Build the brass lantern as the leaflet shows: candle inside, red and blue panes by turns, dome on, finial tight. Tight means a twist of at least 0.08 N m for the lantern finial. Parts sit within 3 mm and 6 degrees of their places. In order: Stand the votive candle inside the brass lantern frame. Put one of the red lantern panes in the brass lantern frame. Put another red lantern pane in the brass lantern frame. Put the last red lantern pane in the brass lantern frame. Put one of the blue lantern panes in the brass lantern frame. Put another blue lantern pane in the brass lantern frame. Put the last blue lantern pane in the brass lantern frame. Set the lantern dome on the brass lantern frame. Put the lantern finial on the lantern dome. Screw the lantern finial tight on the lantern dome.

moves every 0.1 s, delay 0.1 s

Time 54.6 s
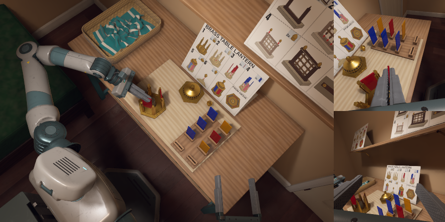C569 R562742283500507600593536498128e545820207 L482793378570567476468500405003e352758415

L500541498
L500531499
L500522499
L500512499
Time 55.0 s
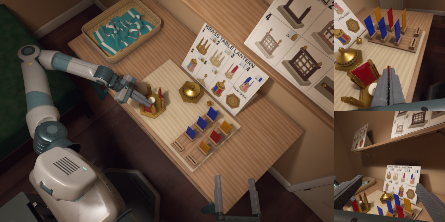C569 R562742283500507600593536498128e545820207 L482808378571567476468500405003e352761414

hold
hold
hold
L500500499500500500523
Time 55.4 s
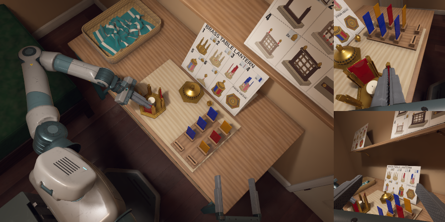C569 R562742283500507600593536498128e545820207 L482809378571567476468500405003e352761414

hold
hold
hold
L499494499
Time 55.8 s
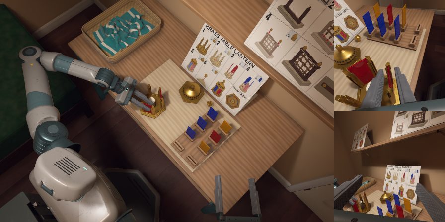C569 R562742283500507600593536498128e545820207 L482809378571567476468500405026e352762414

L499485499
L504477495501500500500
L513473488501501501500
L526475476502504502500
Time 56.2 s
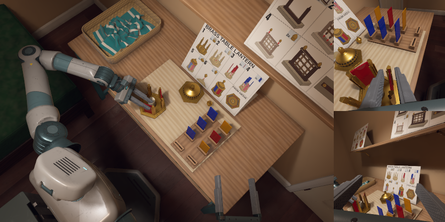C569 R561742283500507600593536498128e545820207 L483804377570567477468500405026e354761415

L538480466502507504500
L547486460503509505500
L553489460504510506500e596511515
L556491462504511506500e599505508
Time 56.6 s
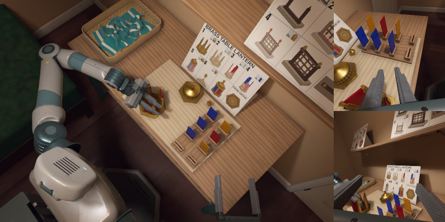C569 R562742283500507600593536497128e545820207 L498798365564571472459501409026e380766421

L558492466504512506500e596499502
L560495469504513506500e594496495
L561496473505513506500
L562497476505513506500
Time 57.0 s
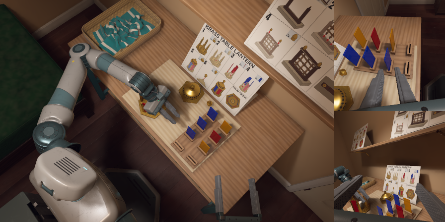C569 R562742283500507600593536497128e545820207 L519796354554577467446502416026e413765421

L563498479505512506500
L563498481504512506500
L563499482504511506500
L559499484504510505500
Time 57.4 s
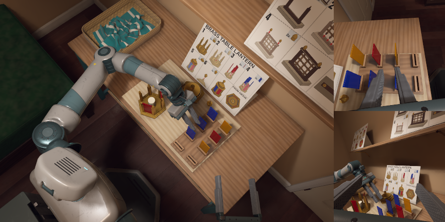C569 R562742283500507600593536497128e545820207 L541796347542583463434500425026e441761412

L554499486504508504500
L545499490503506503500
L535500493502504502500
L523499496501503500500
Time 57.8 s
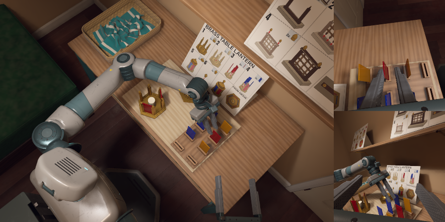C569 R562742283500507600593536497128e545820207 L558796342534587463427499432026e460757401

L511499498
L503499500
hold
hold
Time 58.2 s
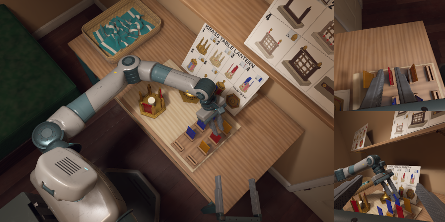C569 R562742283500507600593536498128e545820207 L561796342534587463426500433026e462756399

hold
hold
hold
L498499501
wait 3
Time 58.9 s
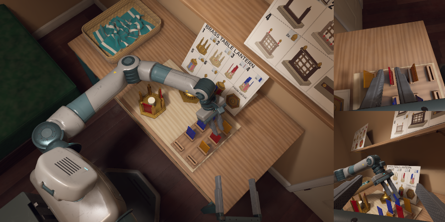C569 R562742283500507600593536498128e545820207 L561796342534586463426500433026e462756399

L500505499
L501513498
L502523496
L502528496
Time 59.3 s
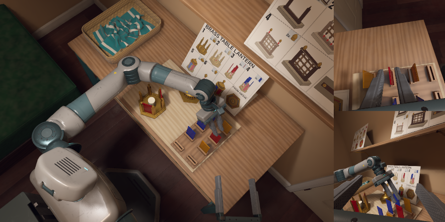C569 R562742283500507600593536498128e545820207 L562801341534586463426500433026e462758399

L501530497
L500530499
L499524500
L498519499
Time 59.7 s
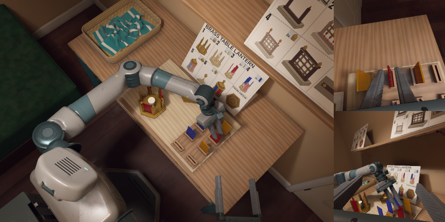C569 R562742283500507600593536498128e545820207 L563811340534586463426500433026e462764398

L499511500
L499505500
hold
hold
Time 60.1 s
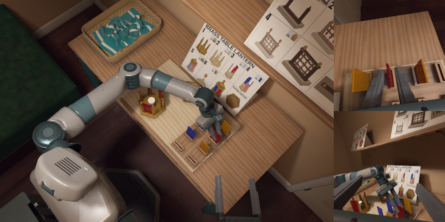C569 R562742283500507600593536498128e545820207 L563814340534586463426500433026e462766397

L498499500500500500474
hold
hold
hold
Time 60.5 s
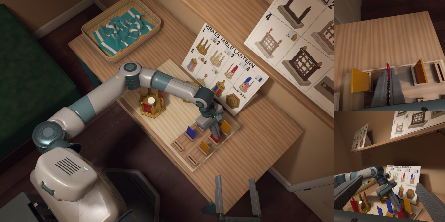C569 R562742283500507600593536498128e545820207 L563814340533586463426500433003e462766397

L499497501
L499490501
L498480501
L492470504501498500500
L483465508501494500500
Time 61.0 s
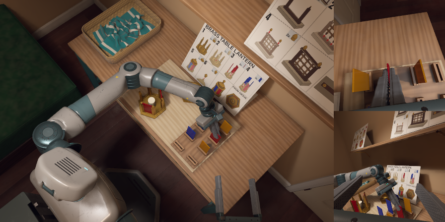C569 R562742283500507600593536498128e545820207 L562809341534586463426499432003e462763398

L467466515501488501500
L455468519501483501500
L449472523501479501500
L448475523501478502500
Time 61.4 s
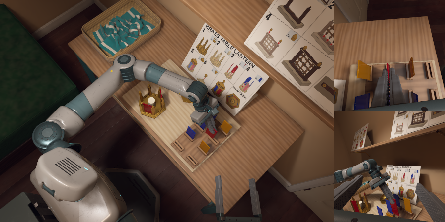C569 R562742283500507600593536498128e545820207 L552799346538587469437500422003e451757407

L450476523501477503500
L453477522501477503500
L454478522500477503500
L455479523500477502500
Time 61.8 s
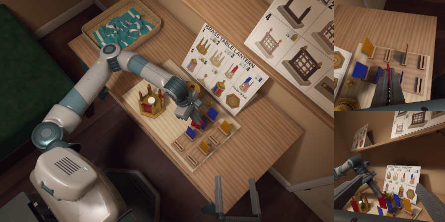C569 R562742283500507600593536498128e545820207 L535791354543588482461500408003e438751415

L455481524500476503500e470481513
L456482524500476503500e469480513
L457483526500476503500
L457484527500476503500
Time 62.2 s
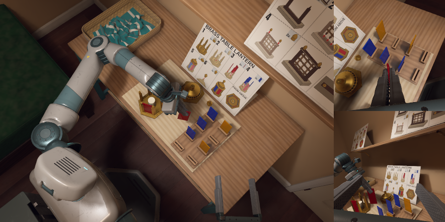C569 R562742283500507600593536498128e545820207 L519784363544590496491500400003e427745420

L457485529500476503500
L457487531500476503500
L457489533500477503500
L458491536500477503500
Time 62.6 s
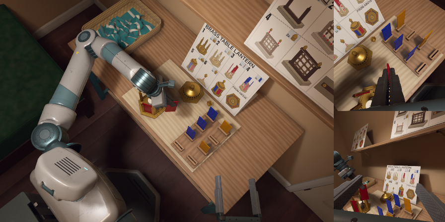C569 R562742283500507600593536498128e546820207 L506780372542591507516500401003e416740423

L459493539500476502500
L459496542499476502500
L459498545499477502500e457496503
L460499546499478503500e457495502
